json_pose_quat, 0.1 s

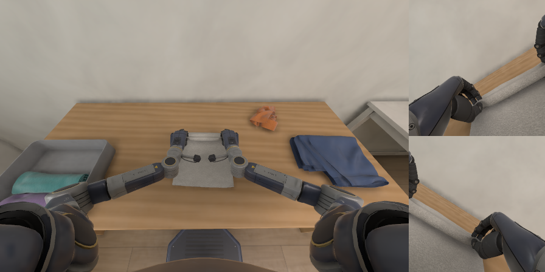R 559 -102 835, 60 10 -79, 80 -1 60, 0, tips 16 42 122, 21 58 125, 4 57 125, -13 52 122, -28 54 110. L 558 99 835, 60 -10 -79, -80 -1 -61, 1, tips 16 -42 122, 21 -59 125, 4 -59 125, -12 -54 121, -28 -56 109. Base. Head 0 52. Camera 109 0 1424, 62 0 -79, 0 -100 0
{"right": {"position": [0.559, -0.102, 0.835], "rotation": [0.191, 0.662, 0.677, 0.260], "gripper": 0.000, "thumb": [0.016, 0.042, 0.122], "index": [0.021, 0.058, 0.125], "middle": [0.004, 0.057, 0.125], "ring": [-0.013, 0.052, 0.122], "little": [-0.028, 0.054, 0.110]}, "left": {"position": [0.558, 0.099, 0.835], "rotation": [0.191, -0.663, 0.676, -0.260], "gripper": 0.001, "thumb": [0.016, -0.042, 0.122], "index": [0.021, -0.059, 0.125], "middle": [0.004, -0.059, 0.125], "ring": [-0.012, -0.054, 0.121], "little": [-0.028, -0.056, 0.109]}, "base": [0.000, 0.000, 0.000], "head": [-0.002, 0.902]}

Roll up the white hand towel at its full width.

{"right": {"position": [0.556, -0.102, 0.833], "rotation": [0.188, 0.663, 0.677, 0.258], "thumb": [0.016, 0.051, 0.118], "index": [0.020, 0.048, 0.122], "middle": [0.004, 0.053, 0.124]}, "left": {"position": [0.555, 0.099, 0.834], "rotation": [0.189, -0.663, 0.676, -0.259], "gripper": 0.000, "thumb": [0.017, -0.051, 0.118], "index": [0.020, -0.051, 0.123], "middle": [0.004, -0.054, 0.123], "little": [-0.028, -0.055, 0.109]}, "head": [0.000, 0.902]}
